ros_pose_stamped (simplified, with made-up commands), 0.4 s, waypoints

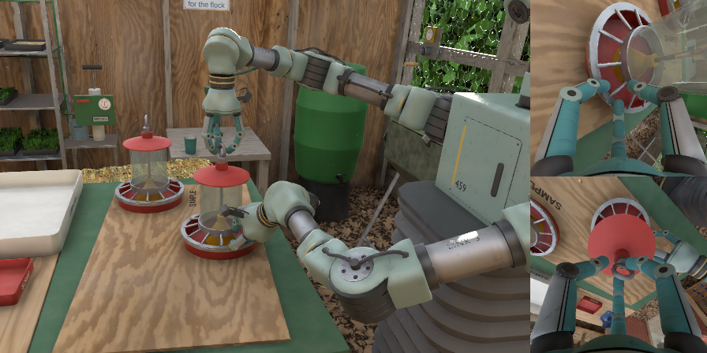R 553 -368 270, 1 0 -100, -19 98 0, 27, tips 0 -25 147, 18 10 146, -18 10 147. L 510 -278 68, 34 -64 -69, 32 -61 72, 30, tips 0 23 147, 20 -12 147, -20 -11 147. Base. Camera 618 672 616, -16 -91 -37, -99 15 5
right_pose: {position: {x: 0.5532, y: -0.3680, z: 0.2705}, orientation: {x: -0.094, y: 0.996, z: 0.000, w: 0.003}}
right_gripper: {position: 0.0274}
right_thumb: {thumb_x: 0.0000, thumb_y: -0.0245, thumb_z: 0.1468}
right_index: {index_x: 0.0176, index_y: 0.0100, index_z: 0.1464}
right_middle: {middle_x: -0.0177, middle_y: 0.0101, middle_z: 0.1467}
left_pose: {position: {x: 0.5103, y: -0.2782, z: 0.0677}, orientation: {x: 0.893, y: 0.220, z: 0.096, w: 0.380}}
left_gripper: {position: 0.0295}
left_thumb: {thumb_x: 0.0000, thumb_y: 0.0229, thumb_z: 0.1470}
left_index: {index_x: 0.0196, index_y: -0.0117, index_z: 0.1465}
left_middle: {middle_x: -0.0195, middle_y: -0.0113, middle_z: 0.1468}
base: {forward: 0.0000, left: 0.0000, turn_left: 0.000}

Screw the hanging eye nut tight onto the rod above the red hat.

right_pose: {position: {x: 0.5517, y: -0.3683, z: 0.2937}, orientation: {x: -0.088, y: 0.996, z: 0.002, w: -0.001}}
right_gripper: {position: 0.0798}
right_thumb: {thumb_x: 0.0000, thumb_y: -0.0479, thumb_z: 0.1466}
right_index: {index_x: 0.0417, index_y: 0.0235, index_z: 0.1465}
right_middle: {middle_x: -0.0418, middle_y: 0.0236, middle_z: 0.1467}
left_pose: {position: {x: 0.5101, y: -0.2762, z: 0.0738}, orientation: {x: 0.896, y: 0.224, z: 0.096, w: 0.372}}
left_gripper: {position: 0.0467}
left_thumb: {thumb_x: 0.0000, thumb_y: 0.0228, thumb_z: 0.1470}
left_index: {index_x: 0.0182, index_y: -0.0206, index_z: 0.1476}
left_middle: {middle_x: -0.0263, middle_y: -0.0333, middle_z: 0.1498}
base: {forward: 0.0001, left: 0.0000, turn_left: 0.000}
